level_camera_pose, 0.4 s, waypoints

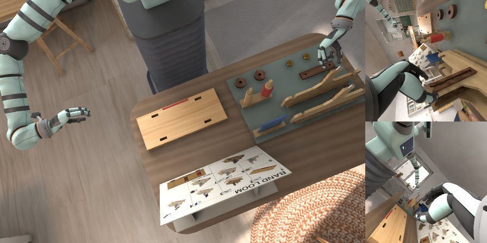R -433 865 307, 66 70 26, 66 -71 25, 30, tips 12 18 104, 18 61 105, 3 61 105. L 432 907 486, 29 58 -76, 93 0 36, 25, tips 13 -13 104, 13 -65 105, 5 -37 61. Base. Camera 1117, -10 95 30, 99 10 0
R392716327566570526566429525030t500500500i500500500m500500500 L608727372529558424593500536025t500500500i500500500m500500500 B500500500

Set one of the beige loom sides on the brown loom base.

Rt501500500m500501499 L611731366529558424593500536036t500507500i499492500m500500502
